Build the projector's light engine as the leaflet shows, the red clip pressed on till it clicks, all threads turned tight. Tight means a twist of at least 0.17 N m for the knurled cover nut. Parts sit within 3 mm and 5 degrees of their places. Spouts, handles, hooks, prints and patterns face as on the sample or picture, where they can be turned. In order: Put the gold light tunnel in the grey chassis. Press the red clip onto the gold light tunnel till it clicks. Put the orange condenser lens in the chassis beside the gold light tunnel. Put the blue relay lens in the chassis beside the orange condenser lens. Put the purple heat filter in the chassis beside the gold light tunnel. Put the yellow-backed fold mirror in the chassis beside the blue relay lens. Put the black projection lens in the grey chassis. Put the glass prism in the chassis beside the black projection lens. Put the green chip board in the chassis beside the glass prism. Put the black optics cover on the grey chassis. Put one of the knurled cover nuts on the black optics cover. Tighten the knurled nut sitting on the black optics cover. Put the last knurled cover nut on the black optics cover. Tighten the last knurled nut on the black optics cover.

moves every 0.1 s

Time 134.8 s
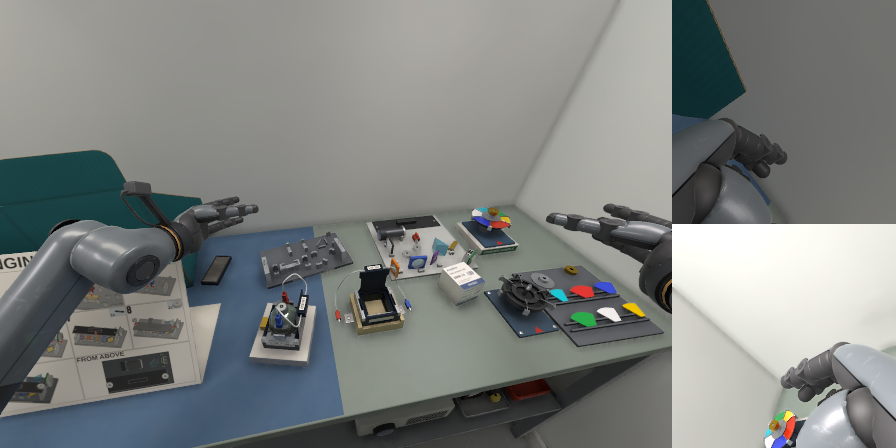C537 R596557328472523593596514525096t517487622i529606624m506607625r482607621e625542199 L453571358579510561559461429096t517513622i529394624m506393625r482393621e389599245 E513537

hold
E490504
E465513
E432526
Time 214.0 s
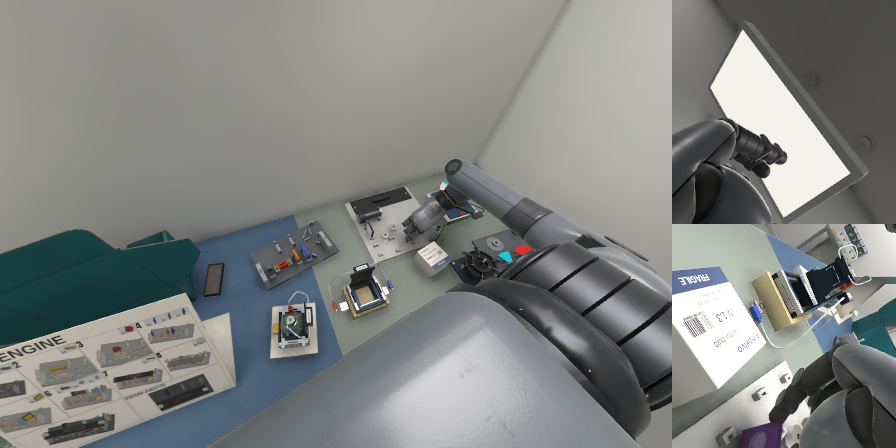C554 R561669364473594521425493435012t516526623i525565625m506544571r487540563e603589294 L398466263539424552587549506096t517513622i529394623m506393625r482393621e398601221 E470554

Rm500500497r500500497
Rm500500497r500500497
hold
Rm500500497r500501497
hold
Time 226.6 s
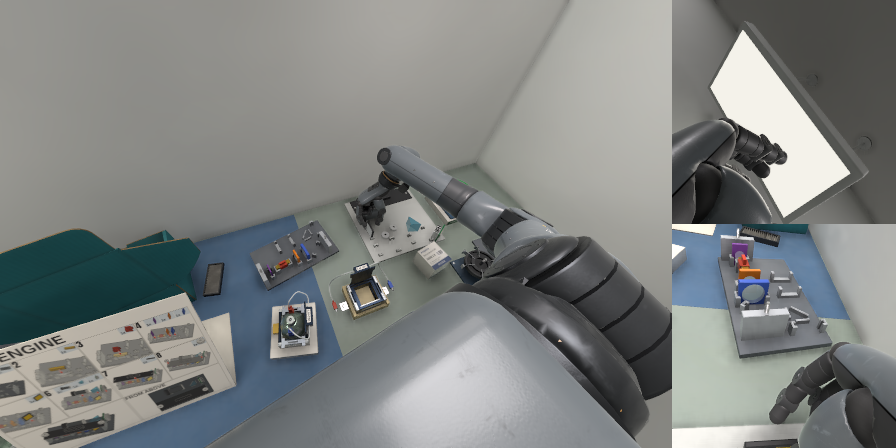C554 R529666372514593465402518510014t517525623i525567625m506543574r487540567e583596312 L398466263539424552587549506096t517513622i529394623m506393625r482393621e398601221 E470554

R500510500t500503500i500496500
R500507500t500503500i500496500
Rt500503500i500496500
R500501500t500503500i500495500
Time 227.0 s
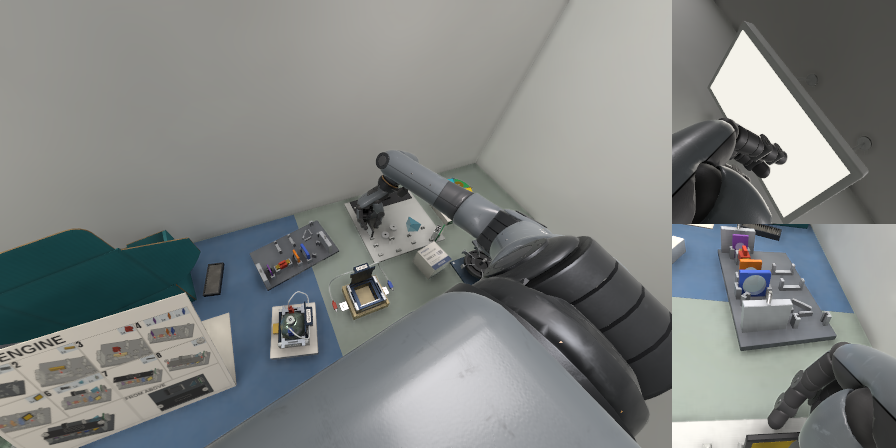C554 R529670372514593465402518510007t517529623i525561625m506543574r487540567e581597312 L398466263539424552587549506096t517513622i529394623m506393625r482393621e398601221 E470554

Rt500503500i500495500
Rt500503500i500495500
Rt500503500i500495500
Rt500503500i500495500
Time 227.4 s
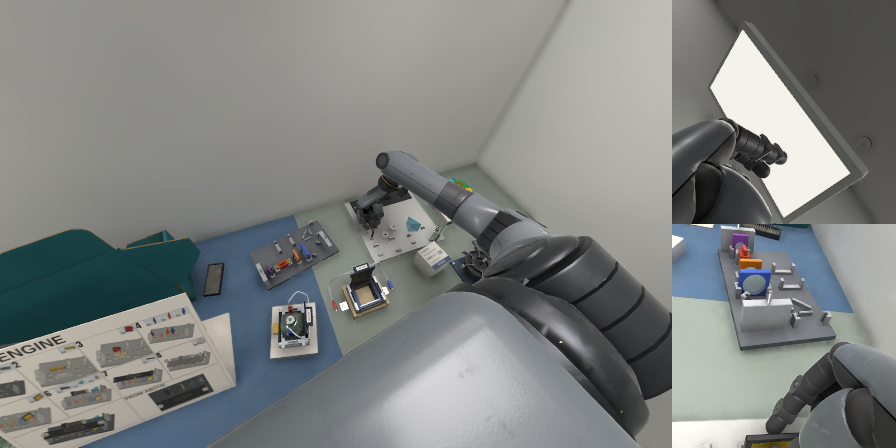C554 R529670372514593465402518510001t517532623i524556625m506543574r487540567e581597312 L398466263539424552587549506096t517513622i529394623m506393625r482393621e398601221 E470554

Rt500503500i500495500
Rt500504501
Rt500502500i500499499
Rt500503499i500495498
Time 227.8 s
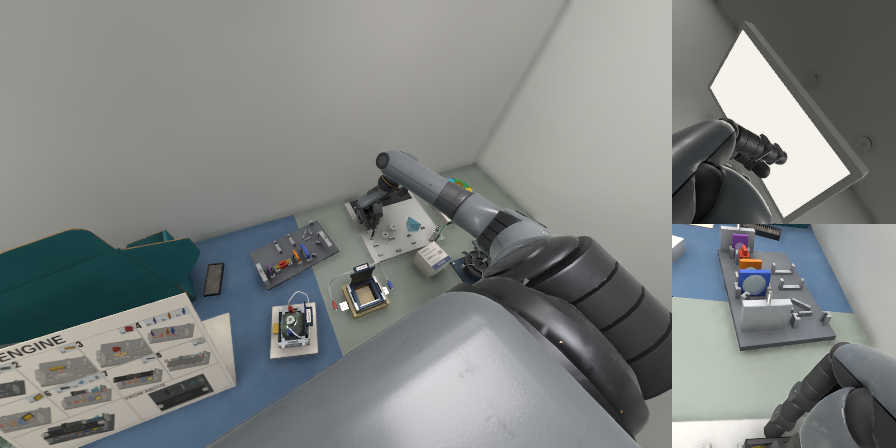C554 R529670372514593465402518510000t517535624i524553625m506543574r487540567e581597312 L398466263539424552587549506096t517513622i529394623m506393625r482393621e398601221 E470554

Rt500506497i499491496m500500498r500500498
Rt501509497i499488496m500500497r500500497
R500498500i499490496
R500491500t502510497i499490496m500500497r500500497
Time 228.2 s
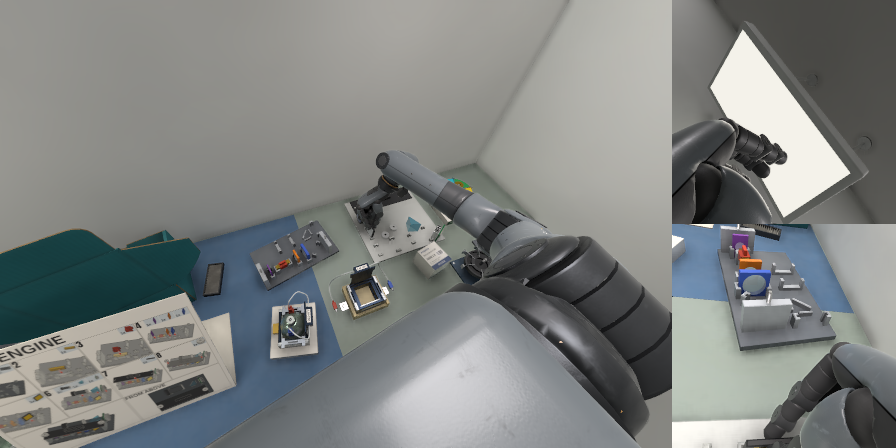C554 R529670372514593465402518510000t516535623i524551625m506543572r487540564e581596312 L398466263539424552587549506096t517513622i529394623m506393625r482393621e398601221 E470554

R501482500m500500497r500500497
R500472500m500500497
R498465498501502500500m500500497r500500497
R490465495505506502500
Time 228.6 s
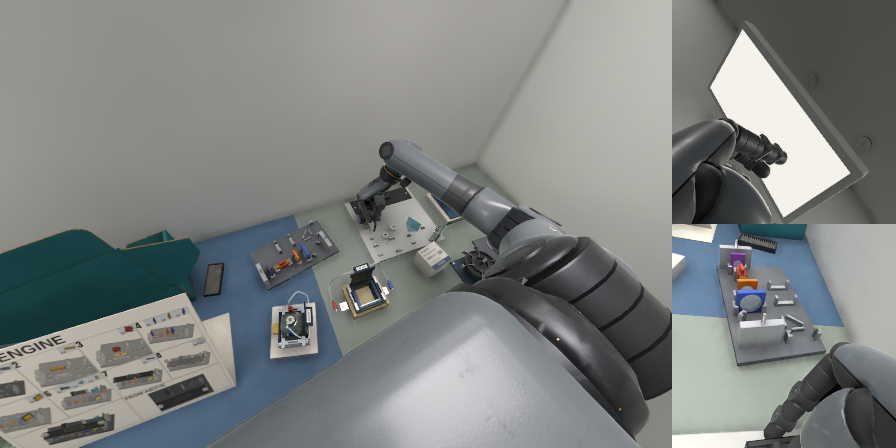C554 R529658372513593466402518511000t516535623i524550625m506543568r487540561e586593311 L398466263539424552587549506096t517513622i529394623m506393625r482393621e398601221 E470554

R481469490509510505500m500500497r500501497e524494482
R470479485510512505500
R462489482509514504500
R457495481506515503500m500501498r500501498
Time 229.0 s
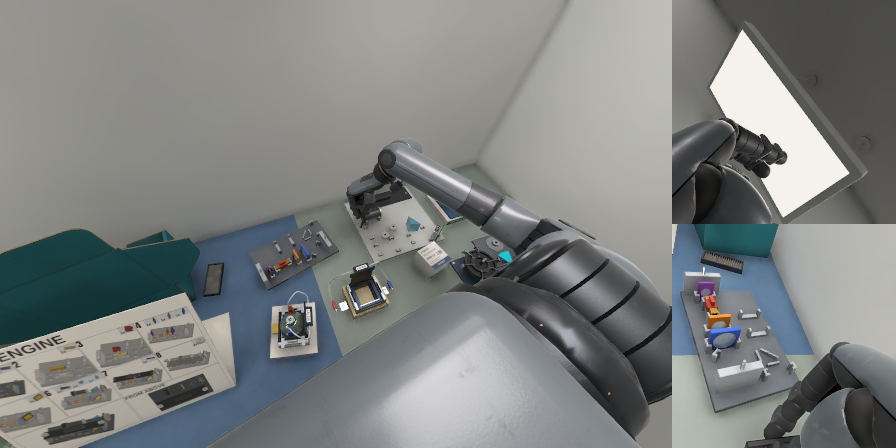C554 R518649367504597476404511527000t516535623i524550625m506543566r487541558e594593303 L398466263539424552587549506096t517513622i529394623m506393625r482393621e398601221 E470554

R454498481503515502500
R453500482499515501500
R454502483495514500500
R458506484492514499500
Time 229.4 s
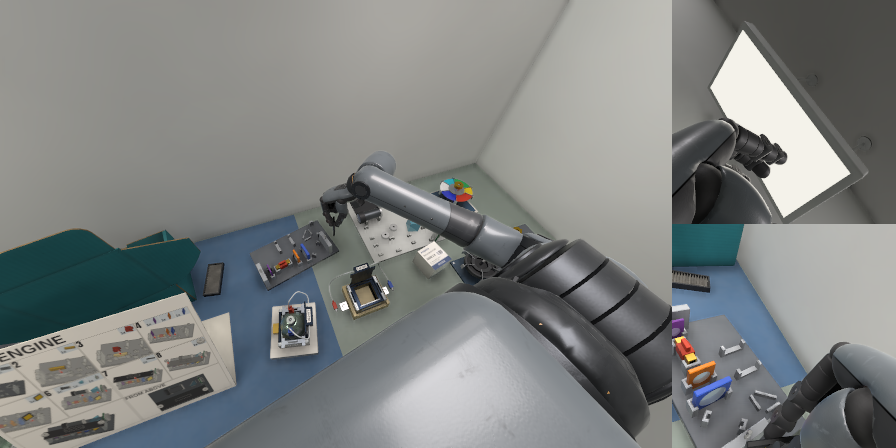C554 R496649358497597477414509550000t516535623i524550625m506544564r487542556e588600302 L398466263539424552587549506096t517513622i529394623m506393625r482393621e398601221 E470554

R463513486490513500500
R476521492490511500500
R489525497492508500500
R498523499
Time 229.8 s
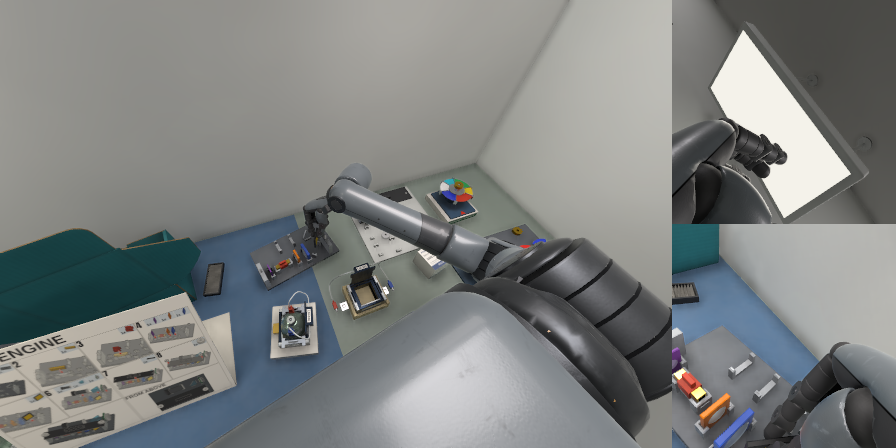C554 R485656354493593464423518561000t516535623i524550625m506544564r487542556e579606302 L398466263539424552587549506096t517513622i529394623m506393625r482393621e399601221 E470554

R501517500499501501500
R501509500
hold
hold
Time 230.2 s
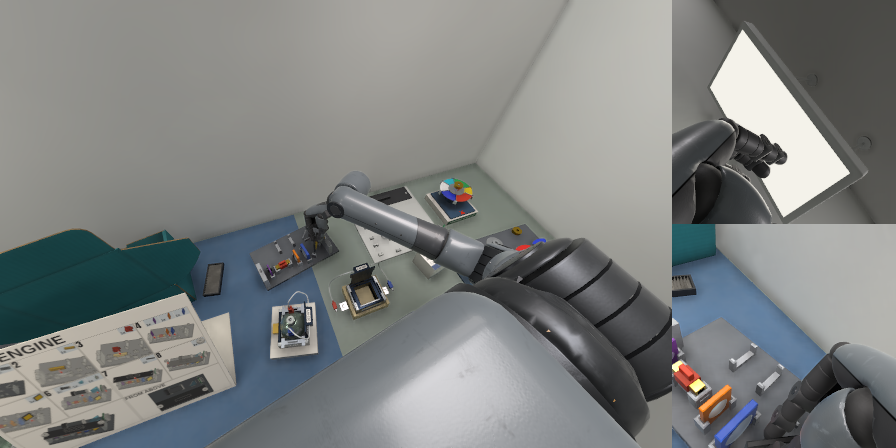C554 R485661354492593463424518562000t516535623i524550625m506544564r487542556e578607301 L398466263539424552587549506096t517513622i529394623m506393625r482393621e398601221 E470554

hold
hold
R500501500500502499500t503510497m500501499r500501500
R499502500499503499500
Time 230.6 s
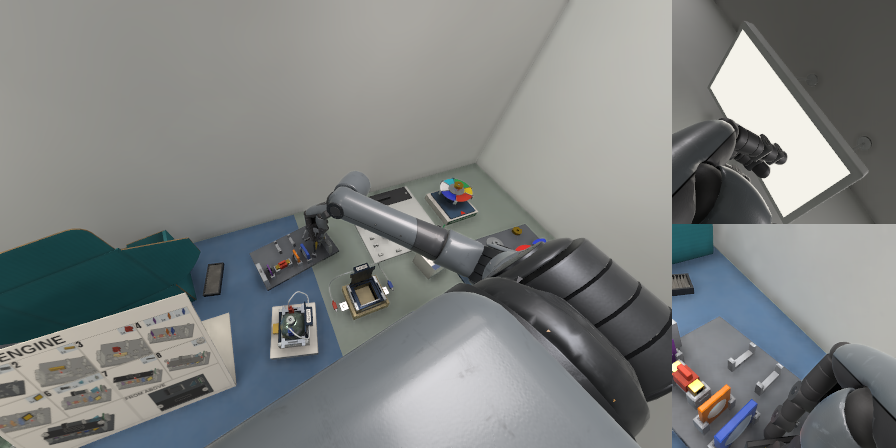C554 R485661354492593463425519563000t516535623i524550625m506545564r486542556e578608301 L398466263539424552587549506096t517513622i529394623m506393625r482393621e398601221 E470554

R499502500499503499500
R499502500499503498500
R499503500
R499504500
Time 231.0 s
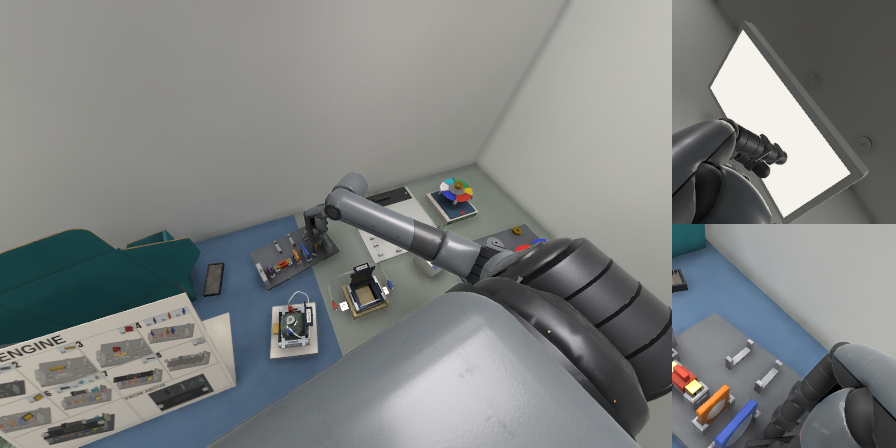C554 R485663354493592462427521565000t516535623i524550625m506545563r486543556e577608301 L398466263539424552587549506096t517513622i529394623m506393625r482393621e398601221 E470554

R500505500
R500506500
R500506500
R500505500
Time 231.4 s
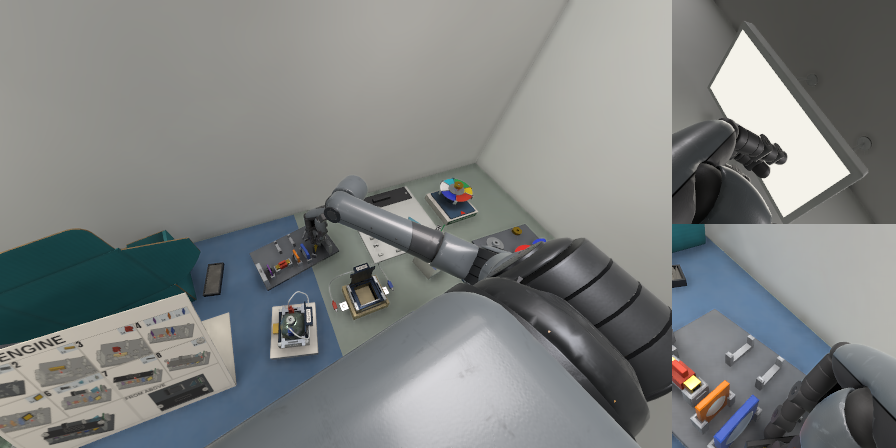C554 R484665354493592462427521565000t516535623i524550625m506545563r486543556e576609301 L398466263539424552587549506096t517513622i529394623m506393625r482393621e398601221 E470554

R501505500
R501505500
R500505500
R500505500
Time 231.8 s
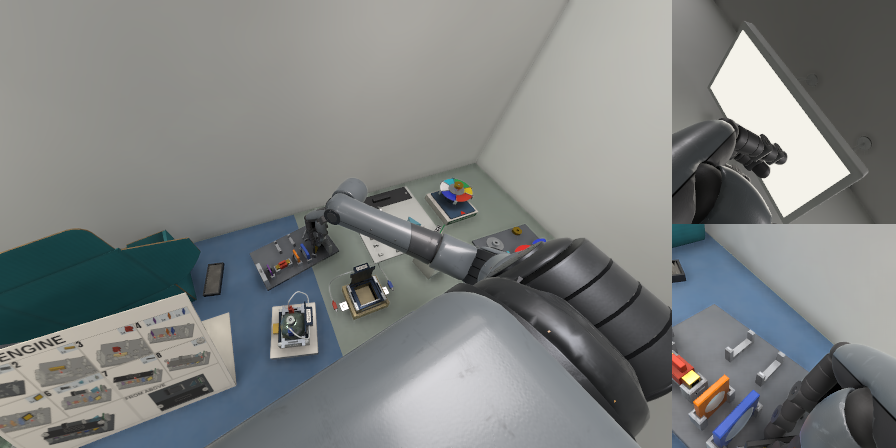C554 R485667354493592462427521565000t516535623i524550625m506545563r486543556e576609300 L398466263539424552587549506096t517513622i529394623m506393625r482393621e398601221 E470554

R500505500
R500505500
R500505500
R500505500
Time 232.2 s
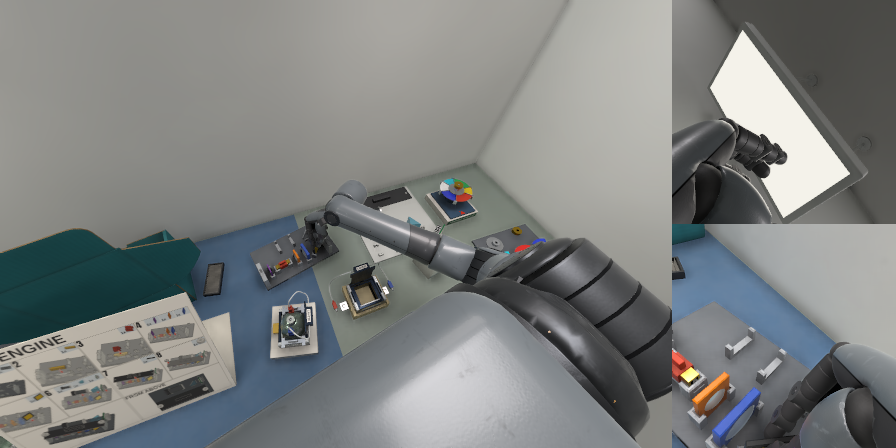C554 R484669354492592463427521565000t517535623i524550624m506545563r486543556e575610301 L398466263539424552587549506096t517513622i529394623m506393625r482393621e398601221 E470554

R501505500
R500500500
hold
hold
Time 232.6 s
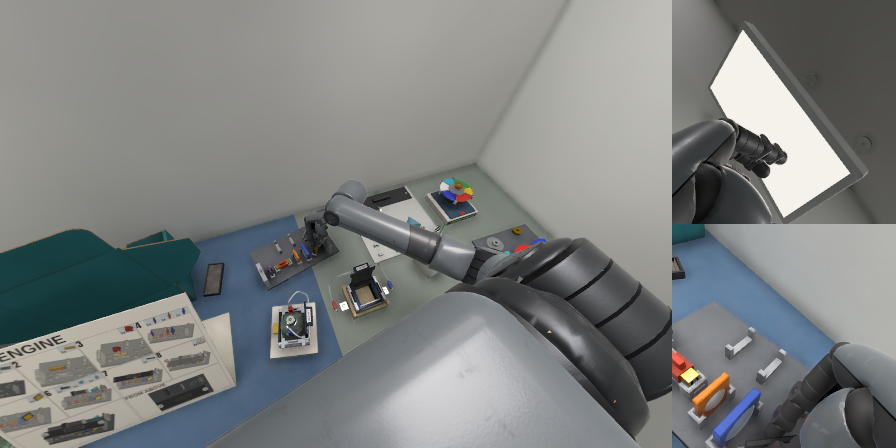C554 R484669354493592462427521565000t517535623i524550624m506545563r486543556e575609300 L398466263539424552587549506096t517513622i529394623m506393625r482393621e398601221 E470554

hold
hold
hold
R501501500t502506498i500495498
Rt500501500i500499500
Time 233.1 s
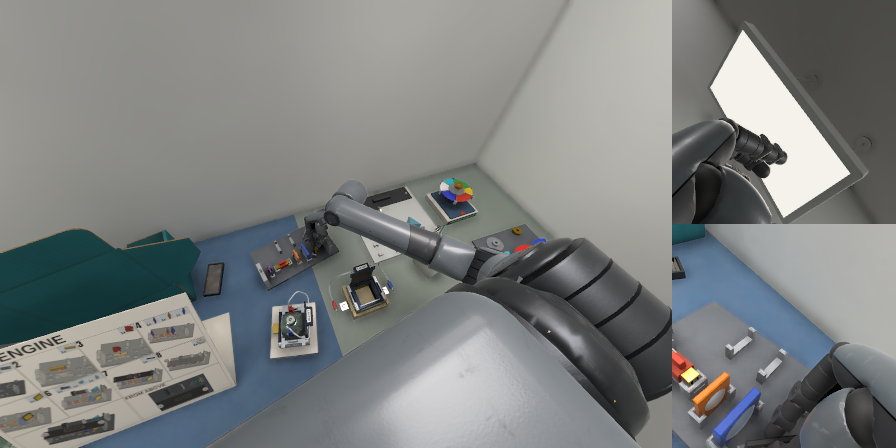C554 R485669354493592462427521565000t517535623i524551625m506545563r486543556e575609300 L398466263539424552587549506096t517513622i529394623m506393625r482393621e398601221 E470554

Rt500499500i500501500
Rt500498500i500501500
R500501500t500498500i500502500
Rt500497500i500503500
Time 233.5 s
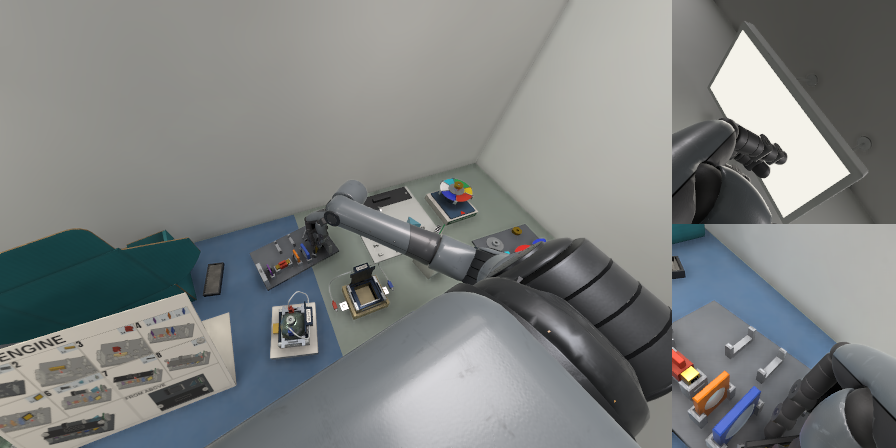C554 R485669354493592462427521565000t516533623i524552625m506545563r486543556e575609300 L398466263539424552587549506096t517513622i529394623m506393625r482393621e398601221 E470554

Rt500491500i501513499m500499504r500499503
Rt501487500i502517500m500498507r500498506
Rt501483500i502520500m500498507r500497507
Rt501482501i502519501m500500507r500498506
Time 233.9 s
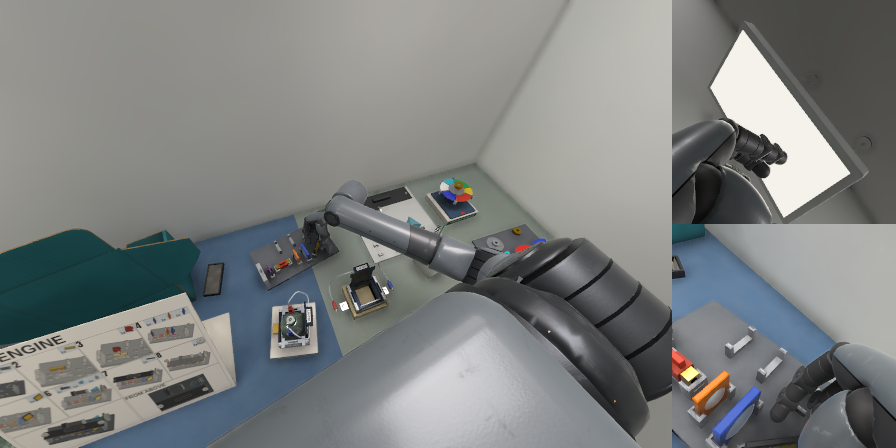C554 R485669354493592462427521565023t517518623i526571625m506543570r487540563e575609300 L398466263539424552587549506096t517513622i529394623m506393625r482393621e398601221 E470554

Rt500485500i502515500m500500505r500499504
Rt500492500r500500503
Rt500499500m500500502
Rt500501500
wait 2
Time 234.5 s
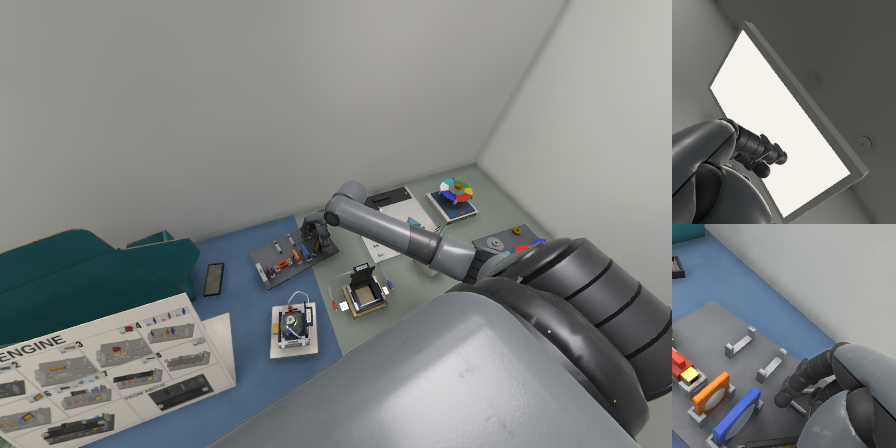C554 R485669354493592462427521565038t517509624i527583625m506544575r487540566e575609300 L398466263539424552587549506096t517513622i529394623m506393625r482393621e398601221 E470554

R500499500
R500498500
R500493500
R500486500
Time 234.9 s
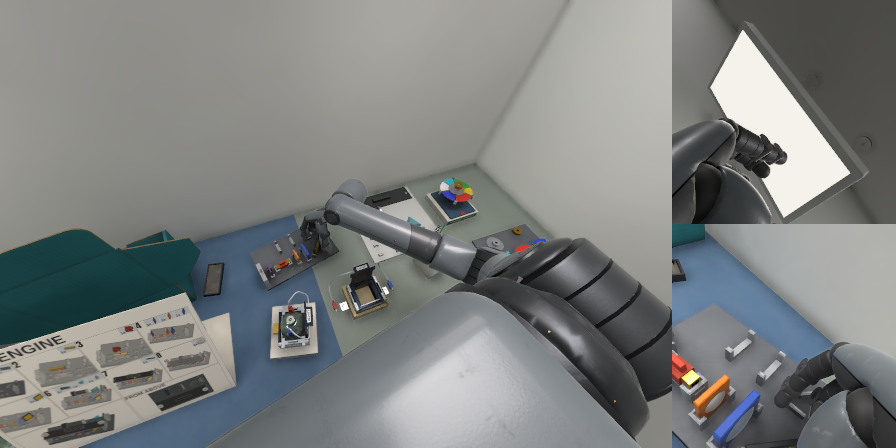C554 R485667354493592462427521565038t517509624i527583625m506544575r487540566e576609300 L398466263539424552587549506096t517513622i529394623m506393625r482393621e398601221 E470554

R502479501
R506471503501500500500
R511471506505502500500
R515481508510504501500
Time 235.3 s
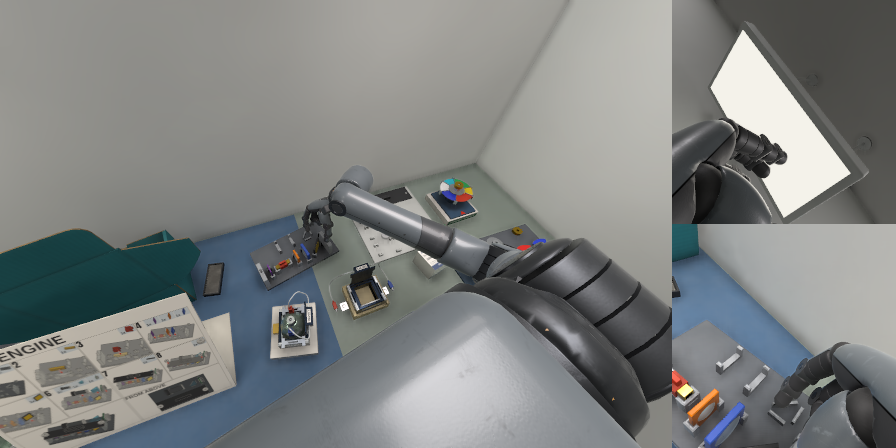C554 R488656356492594468429517568038t517509624i527583625m506544575r487540566e580607301 L398466263539424552587549506096t517513622i529394623m506393625r482393621e399601221 E470554

R518490510514505502500
R520496511516506503500
R521499511517507502500
R522501512517507501500
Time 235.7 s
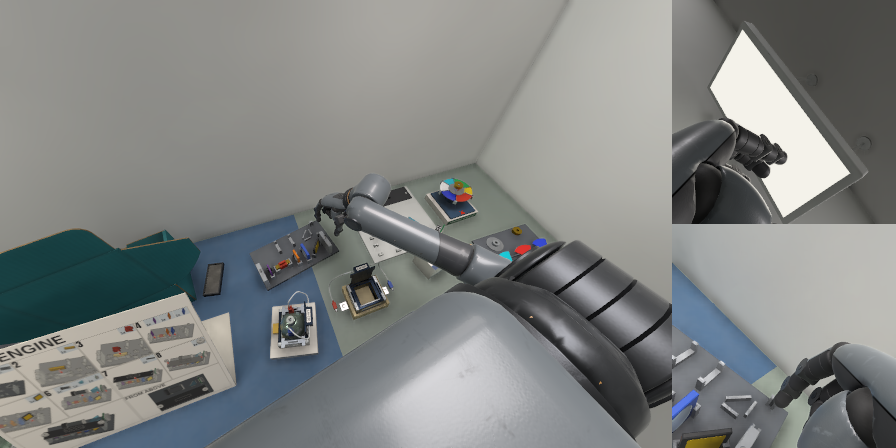C554 R496654362486599492435497576038t517509624i527583625m506544575r487540566e587607292 L398466263539424552587549506096t517513622i529394623m506393625r482393621e398601221 E470554

R524502514516507500500
R528503516515509499500
R532504520513510498500
R536504524509511497500
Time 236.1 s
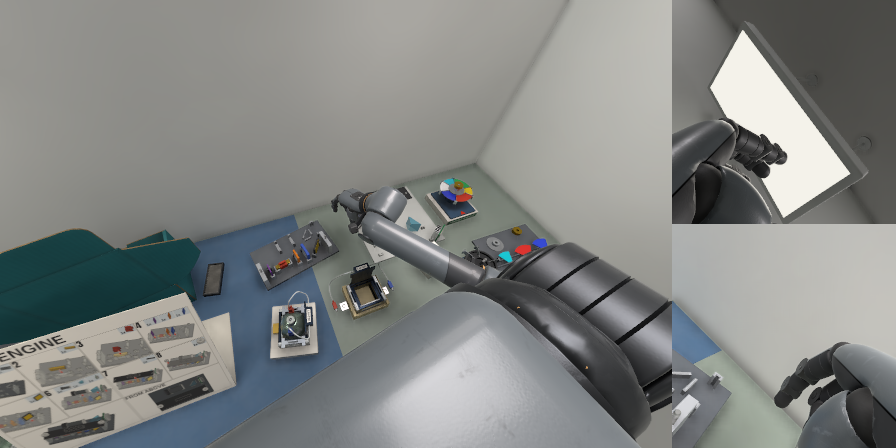C554 R507655369488598512444483581038t517509624i527583625m506544575r487540566e590609281 L398466263539424552587549506096t517513622i529394623m506393625r482393621e398601221 E470554

R539504528504511496500
R541504530497512495500
R538504529492511495500
R530503524490509496500
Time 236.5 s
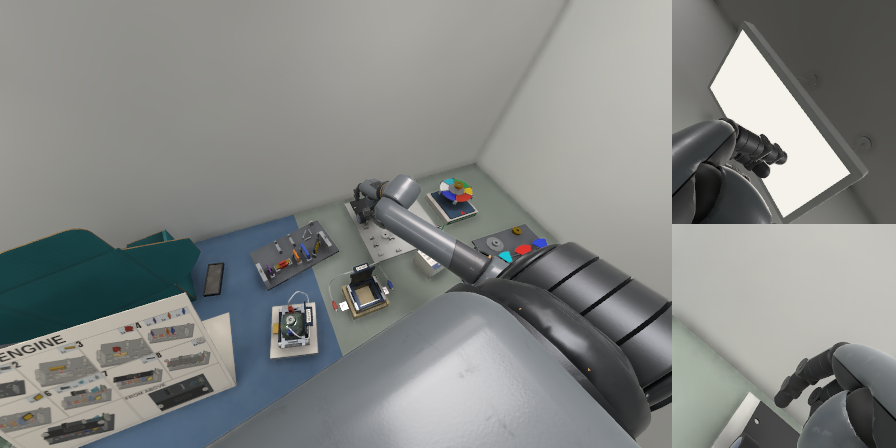C554 R526657383497600509459490591038t517509624i527583625m506544575r487540566e591608283 L398466263539424552587549506096t517513622i529394623m506393625r482393621e398601221 E470554

R521503517491506497500
R513504510493504498500
R507505504495503499500
R502502501
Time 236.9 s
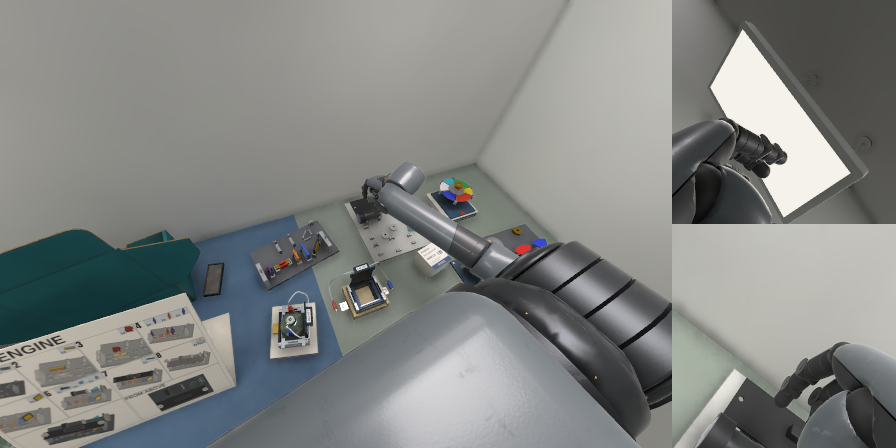C554 R531659386500600500464500593038t517509624i527583625m506544575r487540566e590605290 L398466263539424552587549506096t517513622i529394623m506393625r482393621e398601221 E470554

hold
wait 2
Ri500501501m500500501
Rt500496501i501506501m500501510
Rt500488500i501514500m500512531
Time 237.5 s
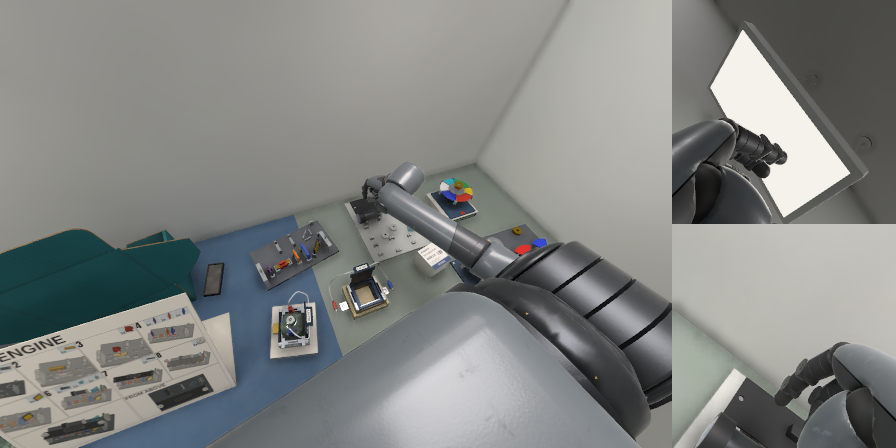C554 R531659387500600500464500593040t517508624i527585625m506543577r487540566e590605290 L398466263539424552587549506096t517513622i529394623m506393625r482393621e398601221 E470554

Rt500482499i502516499m500541546
Rt500483497i501514498m500553539
Rt500489498i501508499m500551520
Ri501506499m500530503
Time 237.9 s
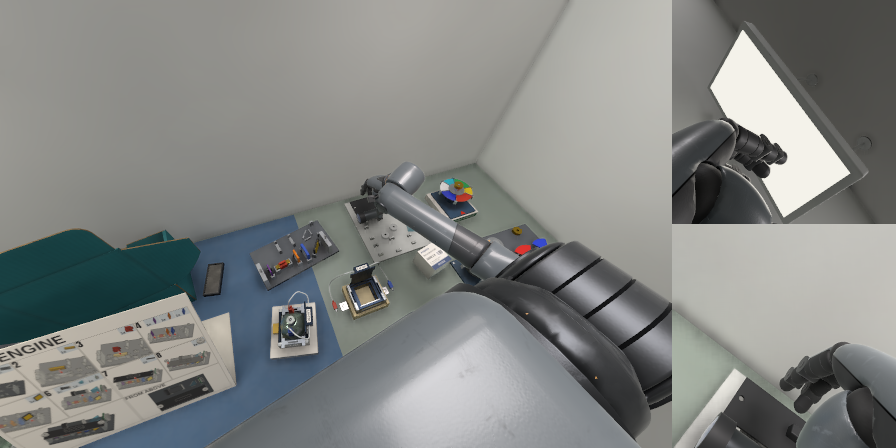C554 R531659386500600500464500593096t517488622i529604624m506598626r487540566e590605290 L398466263539424552587549506096t517513622i529394623m506393625r482393621e398601221 E470554

Rm500514499
hold
hold
R500504500t500504501i500495501m500494500
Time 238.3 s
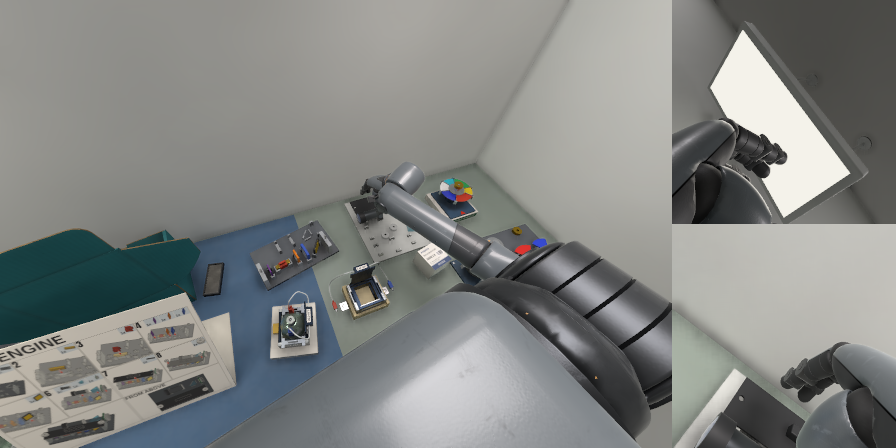C554 R531659387500600500464500593096t517487622i529606624m506607625r487540566e590605290 L398466263539424552587549506096t517513622i529394623m506393625r482393621e398601221 E470554

R500508500t500510502i499490501m500488500
R500511500t500510501i499488500m500488500
R501513500t500512500i499491499m500488500
R501514500t500511500i499492499m500488500
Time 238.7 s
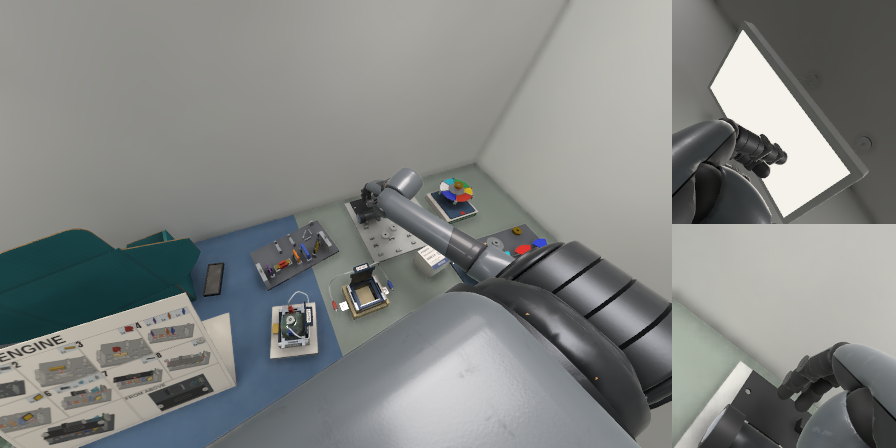C554 R531664386500600500464500593075t517500623i528592624m506592625r487540566e589607289 L398466263539424552587549506096t517513622i529394623m506393625r482393621e398601221 E470554

R500513500500499499500t500512500i499489500m500488500
R500514500t500514500i499487500m500488500
R500514500t500506500i500498500m500499500
R501513500t501518498i499493499m500492498r500500498
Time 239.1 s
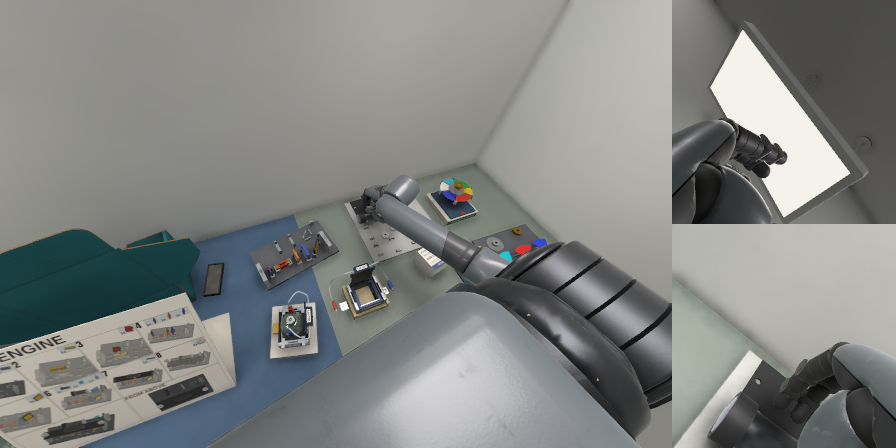C554 R531670386501600500464501593052t517513624i527582625m506581625r487540566e587608289 L398466263539424552587549506096t517513622i529394623m506393625r482393621e398601221 E470554

R500510500t500501500i500496500m500497500r500500501
R500508500i500498500m500499500r500500501
R500506500t500512498i499492499m500493499r500500499
Rt500499500i500499500m500499500r500501500
